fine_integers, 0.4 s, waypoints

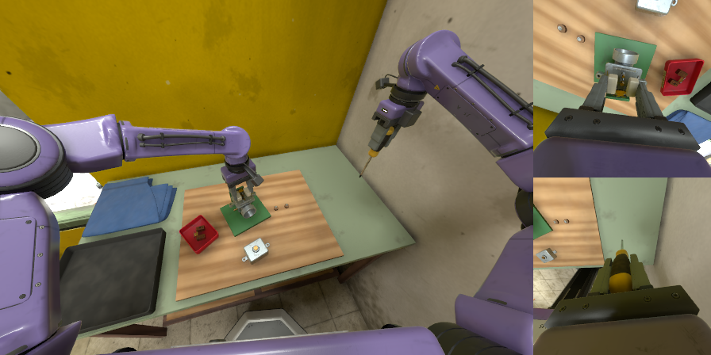R 528 -360 328, 0 0 -100, 31 -95 0, 30. L 507 53 158, 0 0 -100, -47 88 0, 50. Base. Camera 129 -6 641, 67 -4 -74, -7 -100 0
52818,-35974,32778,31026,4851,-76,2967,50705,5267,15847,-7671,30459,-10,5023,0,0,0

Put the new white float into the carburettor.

52864,-35923,32753,31032,4960,-36,0,50718,5466,14847,-7582,30490,-44,4764,-2,0,-8
